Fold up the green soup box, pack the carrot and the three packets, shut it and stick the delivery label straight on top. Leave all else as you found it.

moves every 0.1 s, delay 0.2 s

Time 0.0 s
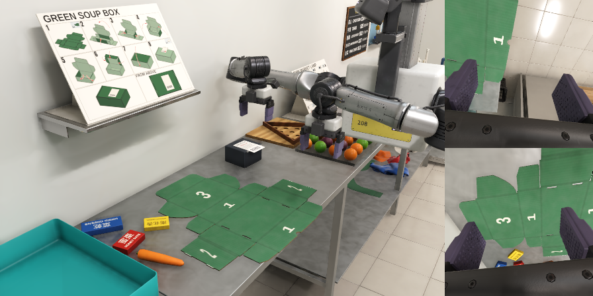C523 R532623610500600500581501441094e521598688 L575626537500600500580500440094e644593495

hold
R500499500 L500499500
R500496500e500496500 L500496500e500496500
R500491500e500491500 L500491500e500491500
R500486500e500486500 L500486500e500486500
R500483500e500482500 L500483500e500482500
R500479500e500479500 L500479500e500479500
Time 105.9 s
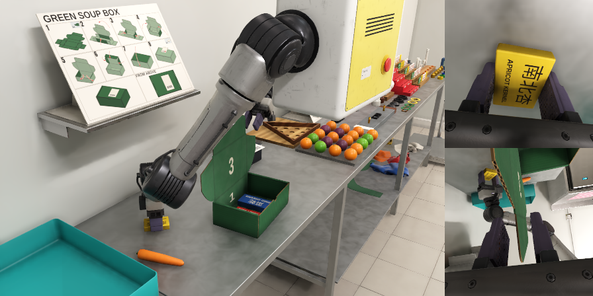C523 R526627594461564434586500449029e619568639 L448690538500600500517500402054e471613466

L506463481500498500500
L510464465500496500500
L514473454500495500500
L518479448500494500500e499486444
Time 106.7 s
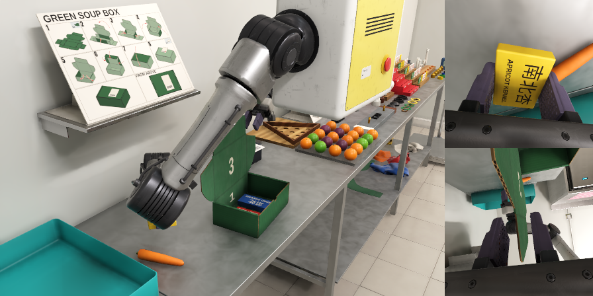C523 R526627594461564434586500449029e619568639 L460668507499600501531501405054e470604430

L547482483499489500500
L552486501498489499500e517512498
L552490515498489499500e519523515
L551493526499490499500
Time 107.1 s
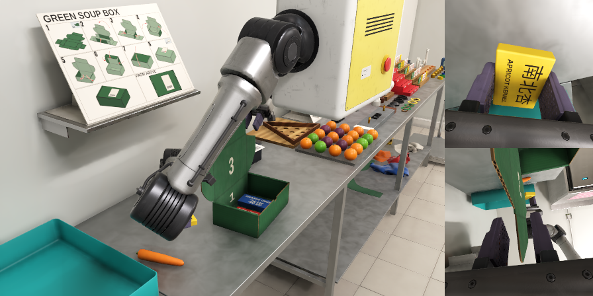C523 R526627594461564434586500449029e619568639 L477661501499600499543499410054e476604421

L550495530499491499500
L548496532498491500500
L547496533498491500500e530528540
L547496533498491499500e531524541
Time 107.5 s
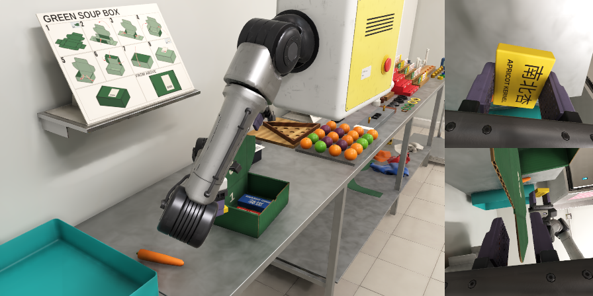C523 R526627594461564434586500449029e619568639 L498659514500600497556497417054e487617434

L547496533499491499500e533521540
L548496533499492499500e536518540
L547496533499491499500e537515540
L545498536499490500500e538511541
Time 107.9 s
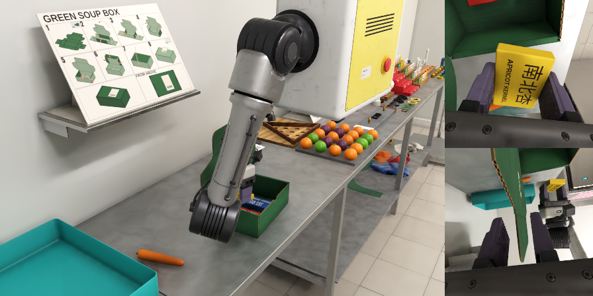C523 R526627594461564434586500449029e619568639 L521657530502600494567495426054e501626452

L541501539500490500500e537507541
L535505544501489500500e534503541
L526510548503488501500e532500540
L513517551504487502500e536498536
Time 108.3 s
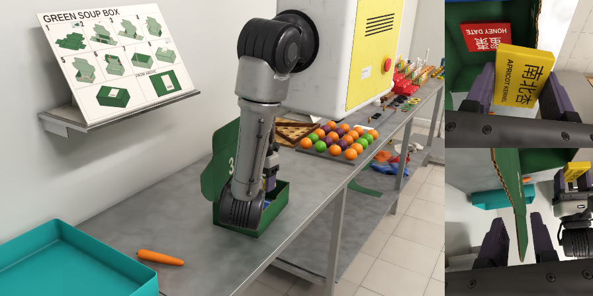C523 R526627594461564434586500449029e619568639 L535658545502600494577495436054e516629469

L501520548505488502500e539496530
L497514529504492501500e526496517
L498506510
hold
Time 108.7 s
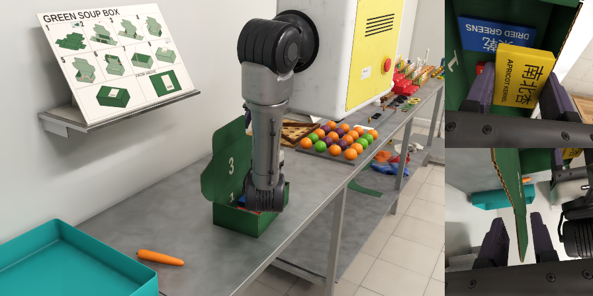C523 R526627594461564434586500449029e619568639 L538664563501600500586499449054e530628482

hold
L499516500
L499532500
L500539498
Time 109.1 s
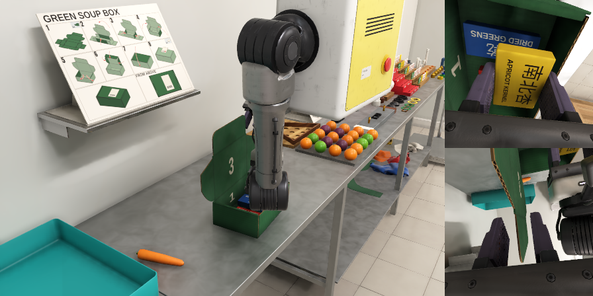C523 R526627594461564434586500449029e619568639 L538667563500600500586500450054e530628482

L500536499
L500527500e497500502
L499517501500500500511
L499507500
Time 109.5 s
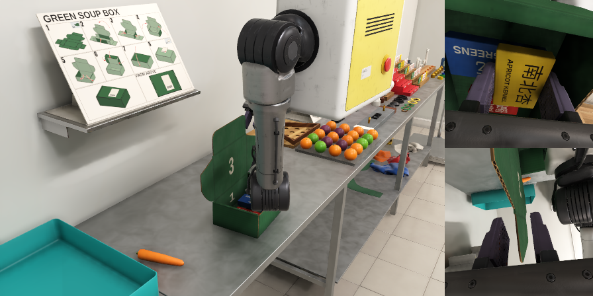C523 R526627594461564434586500449029e619568639 L538682563500600500586500450054e530628482

hold
L501500500
hold
hold
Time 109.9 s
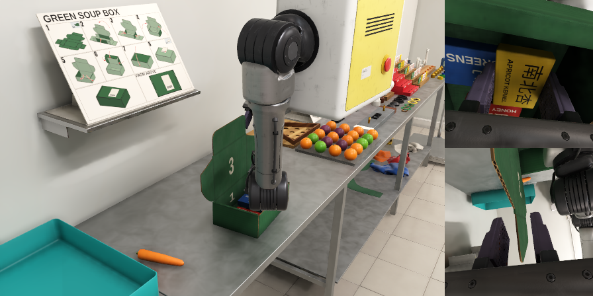C523 R526627594461564434586500449029e619568639 L538684563500600500586500450063e530628482

hold
hold
L500477500
L499456498
L491453490500504500500e492502490
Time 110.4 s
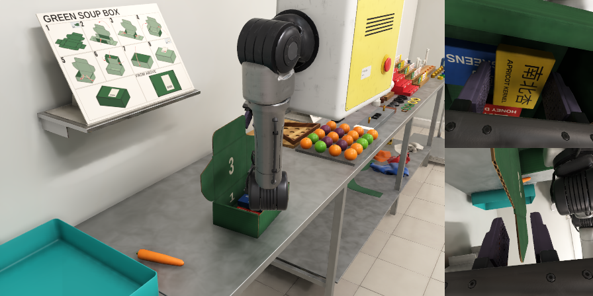C523 R526627594461564434586500449029e619568639 L538681563500600500586500450065e530628482

L482463480499508501497e481504483
L472479468499512501500e473504472
L467492461500515500500e468503463
L464499457500517500500e464501458
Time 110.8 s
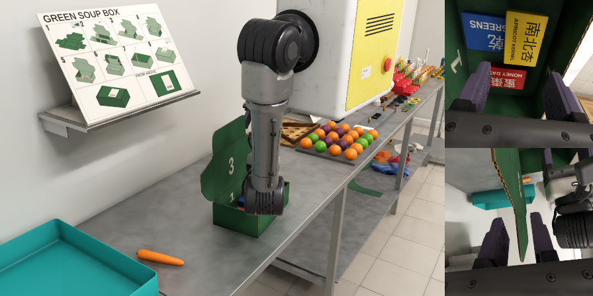C523 R526627594461564434586500449029e619568639 L531665556500600500581500441065e524629475

L463499457499517500497e463497458
L464499457499518500500e462493458
L464500458500518500500e462489457
L465502457500519500500e462485456
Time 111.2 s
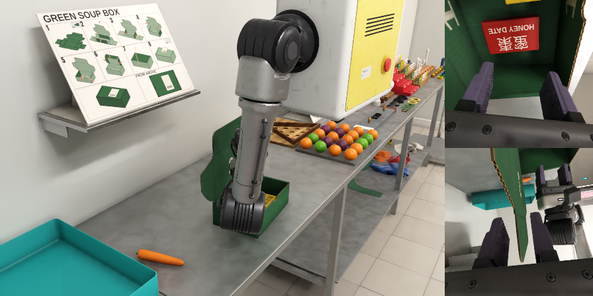C523 R526627594461564434586500449029e619568639 L515664535500600500560500420059e509628456

L466502456499521500495e462481456
L465504457499523500500e462476457
L464505459500524500500e462472460
L460507464500523500500e463470465
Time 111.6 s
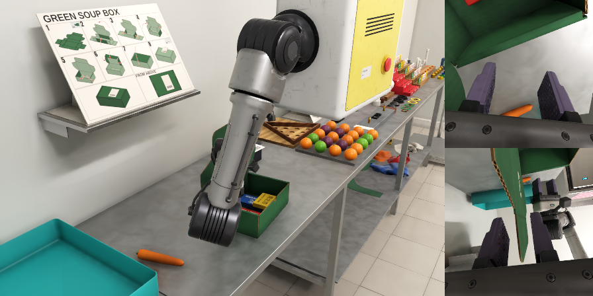C523 R526627594461564434586500449029e619568639 L502665519500600500537500407054e493620438

L456509469500522500500
L453510474500520500500
L452510476500519500500
L450510478500518500500
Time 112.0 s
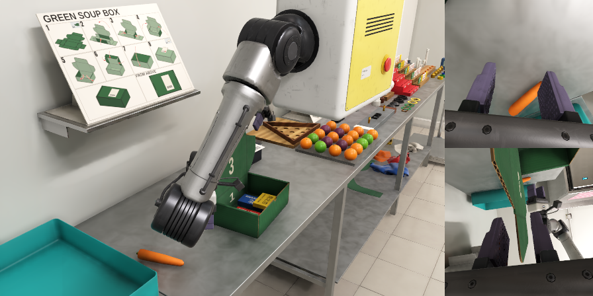C523 R526627594461564434586500449029e619568639 L484669505500600500505500400054e479608425

L450510480500517500500
L449510482500517500500
L453510483500516500500
L470506489500510500500
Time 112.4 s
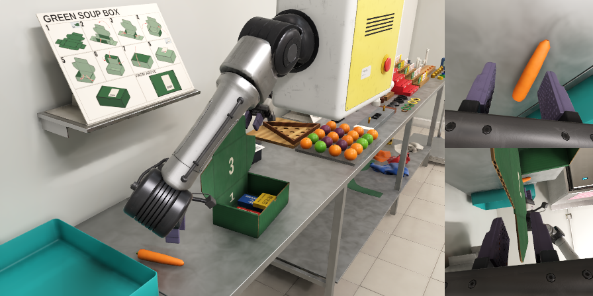C523 R526627594461564434586500449029e619568639 L460674495500600500476500403054e469597420

hold
hold
L501500500
L500502500500500500496
